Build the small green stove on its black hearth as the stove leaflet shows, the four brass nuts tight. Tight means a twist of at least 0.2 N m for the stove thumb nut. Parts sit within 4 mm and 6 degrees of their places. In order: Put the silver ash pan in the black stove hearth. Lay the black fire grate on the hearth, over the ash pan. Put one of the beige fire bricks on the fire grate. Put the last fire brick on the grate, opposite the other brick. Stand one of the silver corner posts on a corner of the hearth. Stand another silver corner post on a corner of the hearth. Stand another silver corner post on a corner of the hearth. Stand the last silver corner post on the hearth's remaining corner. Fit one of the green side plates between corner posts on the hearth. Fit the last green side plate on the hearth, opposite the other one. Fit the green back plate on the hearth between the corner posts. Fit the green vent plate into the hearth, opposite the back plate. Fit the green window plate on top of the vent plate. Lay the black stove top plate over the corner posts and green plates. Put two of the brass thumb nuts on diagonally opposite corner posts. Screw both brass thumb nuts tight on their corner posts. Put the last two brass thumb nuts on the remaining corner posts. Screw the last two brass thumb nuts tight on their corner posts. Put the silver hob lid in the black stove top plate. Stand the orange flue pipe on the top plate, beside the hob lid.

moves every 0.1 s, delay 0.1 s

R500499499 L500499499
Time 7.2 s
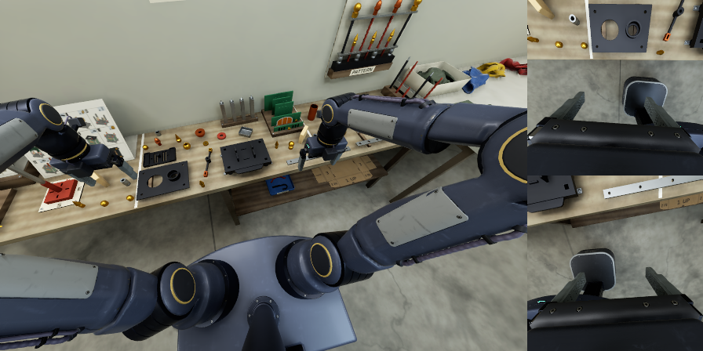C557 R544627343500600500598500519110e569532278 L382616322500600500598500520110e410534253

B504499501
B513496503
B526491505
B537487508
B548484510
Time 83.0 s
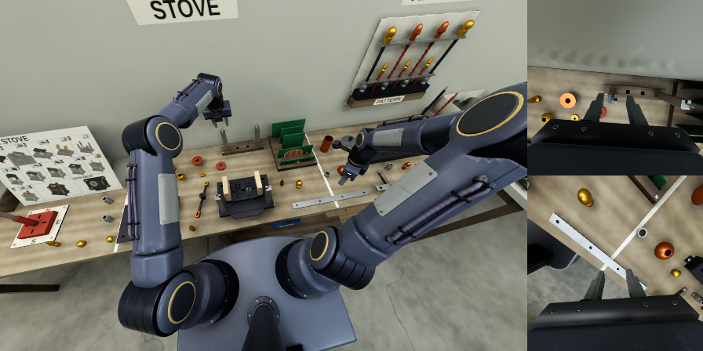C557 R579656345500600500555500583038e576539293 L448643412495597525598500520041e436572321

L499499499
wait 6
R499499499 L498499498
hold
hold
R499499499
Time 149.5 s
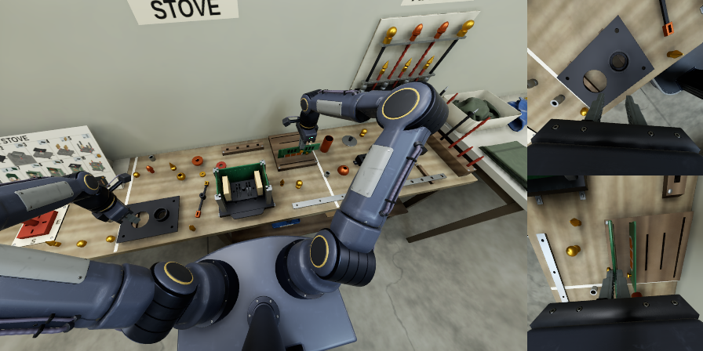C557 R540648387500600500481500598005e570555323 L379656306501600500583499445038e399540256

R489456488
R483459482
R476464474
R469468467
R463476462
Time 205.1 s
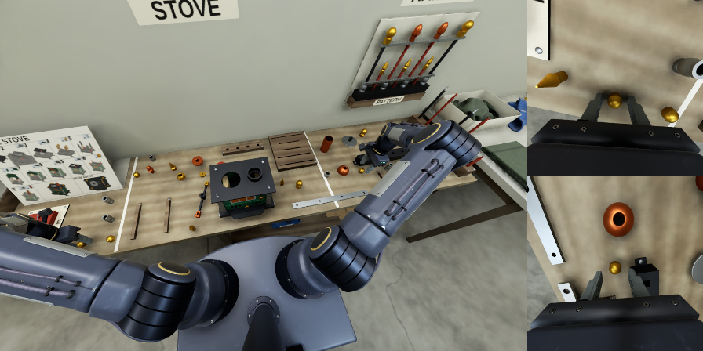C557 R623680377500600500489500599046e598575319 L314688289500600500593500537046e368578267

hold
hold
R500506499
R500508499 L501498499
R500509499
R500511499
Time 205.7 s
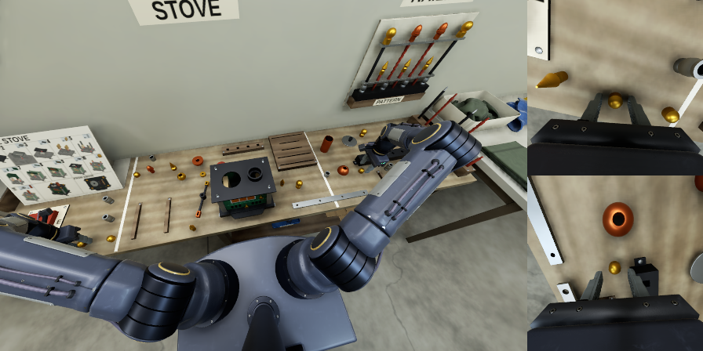C557 R623680378500600501489499599045e598575319 L314688289500600500593500537046e369578267

R500513499
R501501500499500500500
R501501499
hold
hold
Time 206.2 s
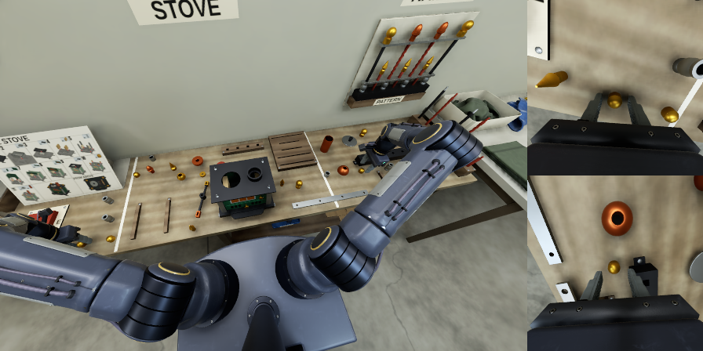C557 R623680377501600502489498599046e598575318 L314688289500600500593500537046e368578267

hold
hold
R498494498498500501500
R497487497
R498484498
R499487498
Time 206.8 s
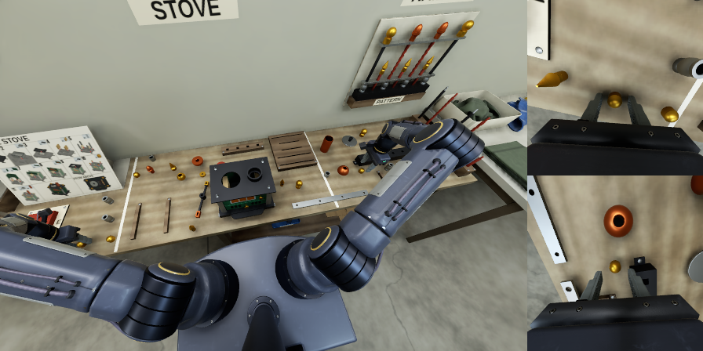C557 R623677377500600500489500599046e597573318 L314688289500600500593500537046e368578266

R500493499
hold
hold
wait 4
R501499499500504500500
R501500499500510500500
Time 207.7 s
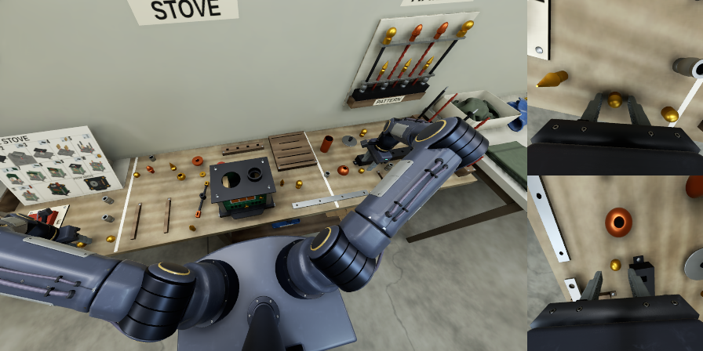C557 R622674377500600500489500599046e597571317 L314688289500600500593500537046e368578266

R500500500501520500500
R500500500501528500500
R500500499500536500500
R500500500500540500500
R501501500500542500500
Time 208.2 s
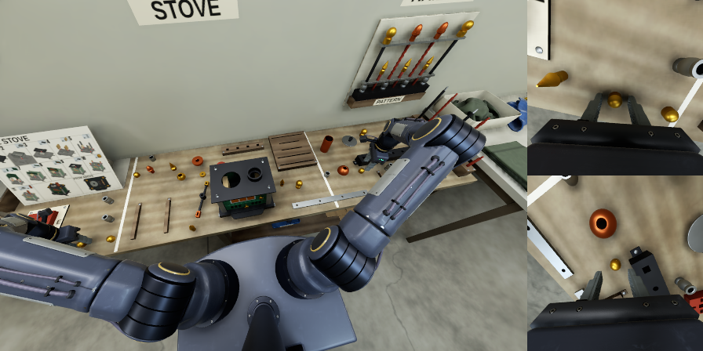C557 R623674377500600500538500592046e594570319 L314688289500600500593500537046e368578266

R501501499500541500500
R501501499500541500500
R500501499500538500500
R500501500500533500500
R500501499500527500500
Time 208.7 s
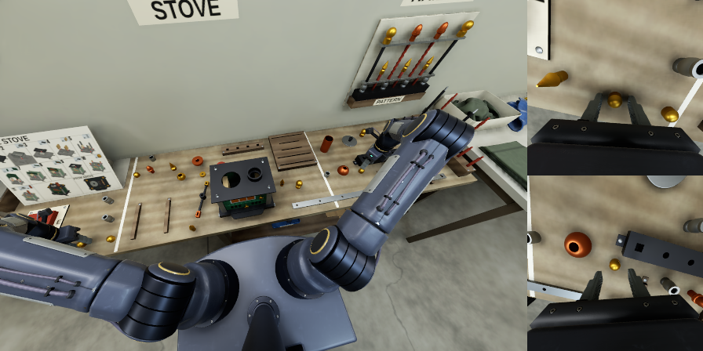C557 R623675377501600500588499547046e591570322 L314688289500600500593500537046e368578266

R500501499500520500500
R501502499500512500500
R501506500500506500500
R500510499
R500512499
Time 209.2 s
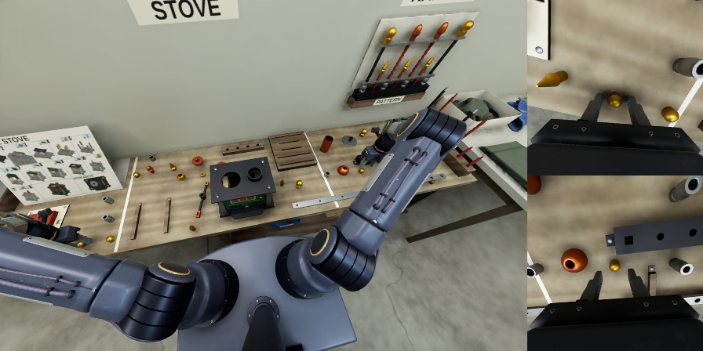C557 R623677377501600500599499516046e589571324 L314688289500600500593500537046e368578266

R501511499
R501507500
hold
R500499499
hold
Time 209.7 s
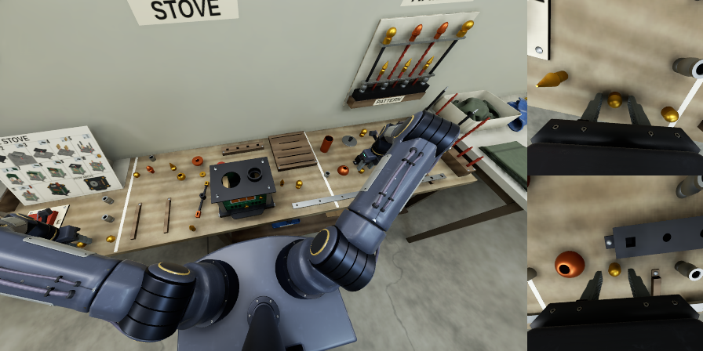C557 R623681377501600500599499516046e590574325 L314688289500600500593500537046e368578266

hold
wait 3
R500501500
R500503500
R501504499500501501500
R501505499
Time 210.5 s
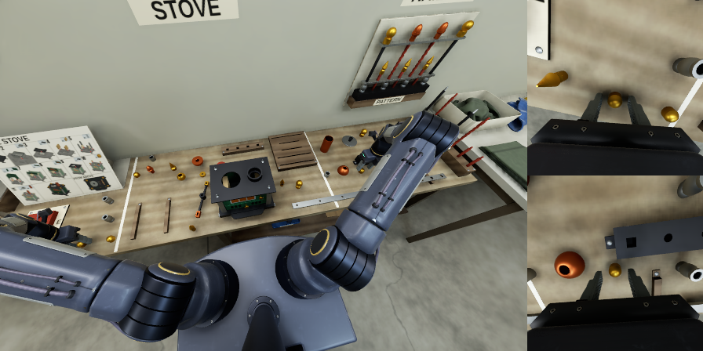C557 R623682377501600500599499516046e590574326 L314688289500600500593500537046e368578266

R500505499
R499505500
R500505500
R500504499
R500504499
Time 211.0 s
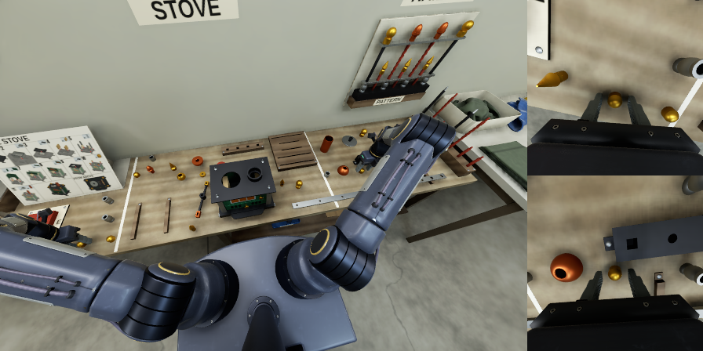C557 R623685377500600500599500515046e590576326 L314688289500600500593500537046e368578266

R500504499
R500505499
R500504499
R500503500
R501502500
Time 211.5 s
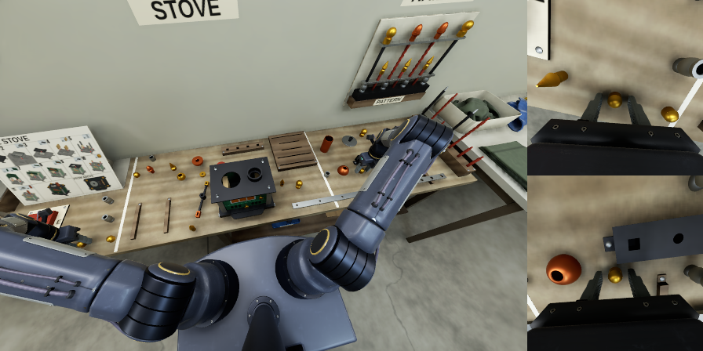C557 R623688377500600500599500515046e591578327 L314688289500600500593500537046e368578266

hold
hold
R500499499501500500473 L500500499500500500473
hold
hold
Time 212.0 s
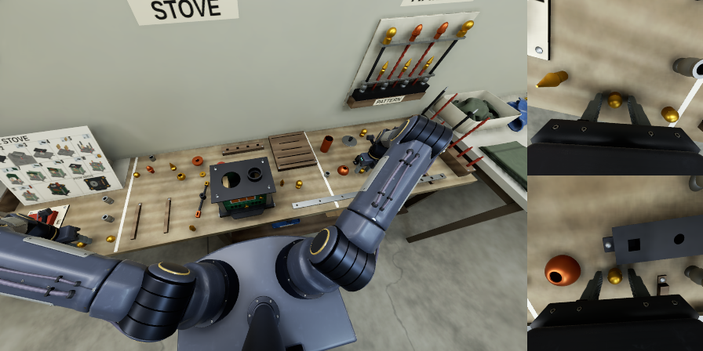C557 R623688377500600501599500515046e591578327 L314688289500600500593500537046e368578266

hold
hold
hold
hold
L500499500500500500491
R500499500500500500492
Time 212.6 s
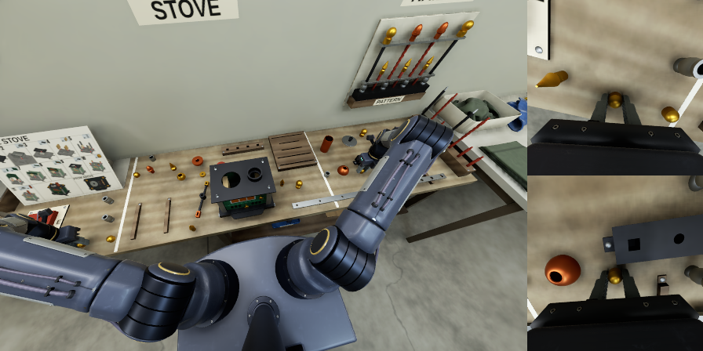C557 R623688377500600501599500515025e591578327 L314688289500600500593500537025e368578266

hold
hold
hold
R501491499 L500490499
R501482499 L501480499
